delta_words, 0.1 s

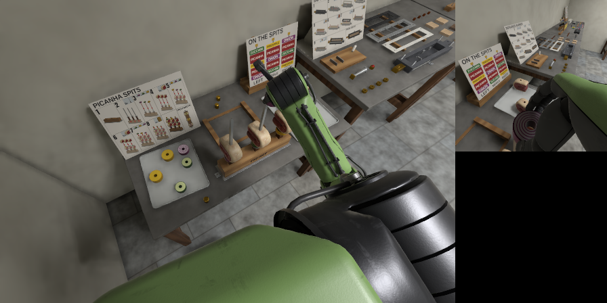R 146 465 470, -26 89 37, 79 -2 62, 46, tips 15 15 124, 23 76 125, 6 76 125, -10 43 56. Base. Camera 894, 0 87 50, 100 0 0

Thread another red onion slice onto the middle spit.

R right 24 down 6 near 10 cw 8 tipleft 2 close 14t500509499i500496500m500496499r500500500 B500500500
